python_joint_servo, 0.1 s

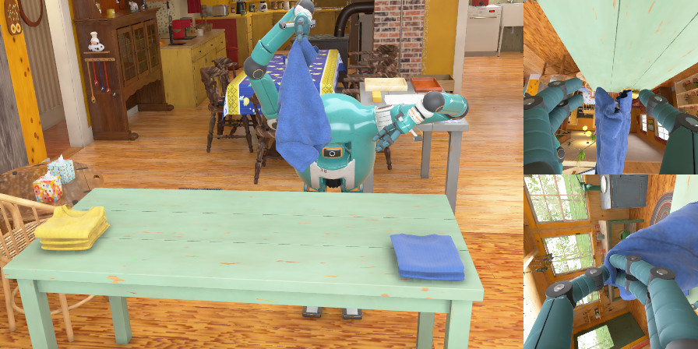R joints 171 51 -64 71 68 -101 -132, 539 -101 1423, 93 -1 -37, -37 0 -93, 0, tips 0 -5 142, 12 7 144, -12 6 144. L joints 129 84 -76 85 -33 78 32, 545 172 1058, -1 -76 -65, 100 -2 0, 69, tips 0 44 145, 12 -43 147, -12 -43 147. Torso joints 325. Base. Camera 2433 52 1661, -92 -15 -35, -14 99 -4
right.servo_j([2.980, 0.895, -1.111, 1.241, 1.178, -1.771, -2.298])
right.gripper.move(0.000)
right.move_thumb(0.000, -0.005, 0.142)
right.move_index(0.012, 0.007, 0.144)
right.move_middle(-0.012, 0.006, 0.144)
left.servo_j([2.251, 1.468, -1.322, 1.479, -0.578, 1.366, 0.563])
left.gripper.move(0.069)
left.move_thumb(0.000, 0.044, 0.145)
left.move_index(0.012, -0.043, 0.147)
left.move_middle(-0.012, -0.043, 0.147)
torso.move(0.325)
base.move(0.000, 0.000, 0.000)

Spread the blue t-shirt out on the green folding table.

right.servo_j([2.979, 0.898, -1.111, 1.241, 1.175, -1.766, -2.300])
right.move_thumb(0.000, 0.009, 0.134)
right.move_index(0.012, -0.006, 0.138)
right.move_middle(-0.012, -0.006, 0.138)
left.servo_j([2.249, 1.470, -1.321, 1.480, -0.577, 1.362, 0.561])
left.gripper.move(0.070)
left.move_index(0.012, -0.042, 0.147)
left.move_middle(-0.012, -0.042, 0.147)
